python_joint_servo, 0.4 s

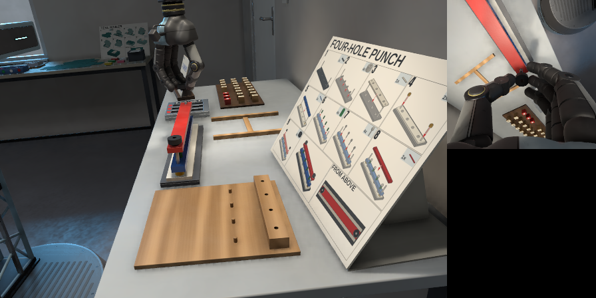R joints -5 36 12 119 -16 26 -120, 601 151 155, 0 0 -100, -87 50 0, 24, tips 0 -24 175, 30 18 176, 0 24 178, -30 18 176. Torso joints 591. Base. Camera 768 -801 360, -7 91 -40, 100 4 -8
arm.servo_j([-0.094, 0.633, 0.212, 2.081, -0.283, 0.452, -2.095])
arm.gripper.move(0.024)
arm.move_thumb(0.000, -0.024, 0.175)
arm.move_index(0.030, 0.018, 0.176)
arm.move_middle(0.000, 0.024, 0.178)
arm.move_ring(-0.030, 0.018, 0.176)
torso.move(0.591)
base.move(0.000, 0.000, 0.000)

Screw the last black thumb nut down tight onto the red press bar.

arm.servo_j([-0.119, 0.680, 0.185, 2.080, -0.307, 0.398, -2.070])
arm.gripper.move(0.010)
arm.move_thumb(0.000, -0.018, 0.173)
arm.move_middle(0.000, 0.013, 0.174)
